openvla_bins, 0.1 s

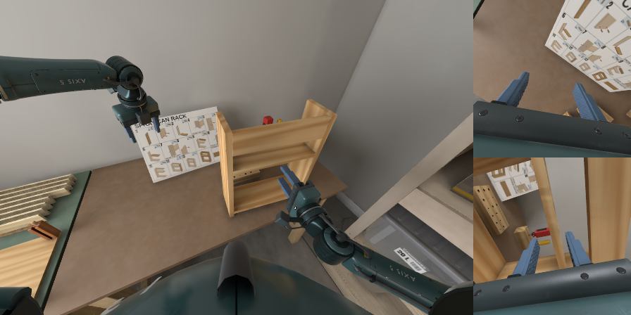R 145 56 488, -29 -64 72, -1 -75 -67, 45. L -318 -84 551, -20 59 78, 67 -49 55, 75. Base. Head 0 42. Camera 635, 0 -74 -67

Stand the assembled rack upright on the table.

done
